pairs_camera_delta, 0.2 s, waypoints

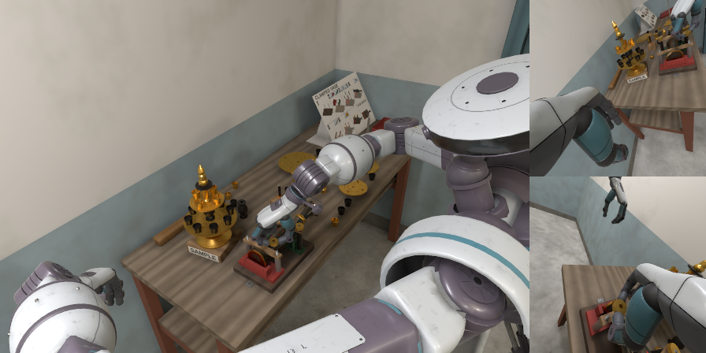R 26 210 1178, 3 83 55, -99 9 -7, 12, tips 24 35 133, 26 80 135, 9 55 79. L -387 336 951, 7 83 55, 1 55 -83, 43, tips 21 -26 153, 30 -89 155, 5 -90 155. Base. Camera 983, -7 -83 -56

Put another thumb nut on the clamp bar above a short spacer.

R: position x=+6 y=+8 z=+5 grip=-12 thumb thumb_x=+1 thumb_y=+3 thumb_z=-2 index index_x=+1 index_y=-6 index_z=-2 middle middle_x=+0 middle_y=+0 middle_z=+0 | L: position x=+1 y=-1 z=+0 grip=+1 thumb thumb_x=+0 thumb_y=+0 thumb_z=+0 index index_x=+0 index_y=-1 index_z=-1 middle middle_x=+0 middle_y=+0 middle_z=+0 | base forward=+0 left=+0 turn_left=+0.0
